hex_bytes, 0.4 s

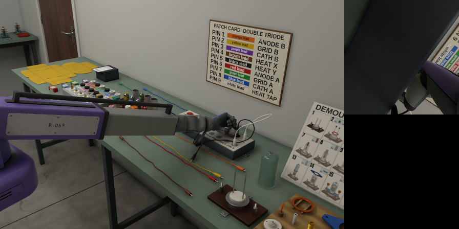R 295 640 1177, 93 18 -33, 33 4 94, 0, tips 17 38 104, 19 58 103, 7 33 72, -8 30 66, -17 31 59. Base. Camera 708, 0 43 90, 100 -1 0

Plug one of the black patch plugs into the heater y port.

85F80380E7FF8A57F5FFF81287B78881B7927957F98007ED7F57F27F5800800800800800800
